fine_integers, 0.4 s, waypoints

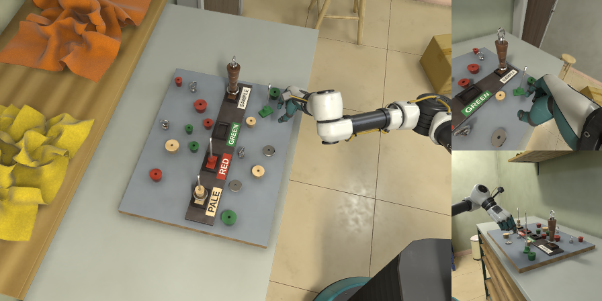R 449 -537 126, 39 3 -92, 8 -100 0, 20, tips 15 22 125, 15 72 126, 6 43 74, -10 40 66, -21 39 60. Base. Camera 563 229 1162, 3 -51 -86, -100 -7 0
44911,-53709,12575,-30624,-1181,-6167,2037,1470,2224,12466,1508,7175,12556,645,4345,7432,-979,3983,6605,-2115,3885,5977,0,0,0

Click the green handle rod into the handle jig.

43972,-59132,9104,-30982,5390,-6599,2008,1494,2286,12468,1500,7173,12553,641,4349,7445,-984,3978,6591,-2088,3879,5984,17,-17,-2
